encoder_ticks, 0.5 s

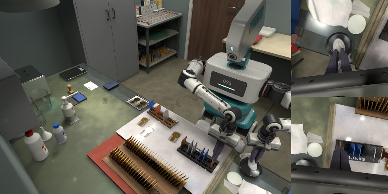R joints 104 -14 -100 66 95 -82 80, 471 136 91, 21 -3 -98, 0 -100 3, 1. L joints 87 73 -84 132 92 -93 86, 330 284 61, 0 0 -100, 45 -89 0, 10. Torso joints 251. Base. Camera 1140 313 942, -57 -55 -60, -68 73 -3
3228,1886,906,2804,3134,1113,2957,1,3042,2877,1089,3554,3089,992,3029,10,251,0,0,2048

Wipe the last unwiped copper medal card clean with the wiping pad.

3294,1900,982,2784,3167,1041,2927,0,3079,2967,1195,3505,3275,1078,2847,0,251,0,0,2048
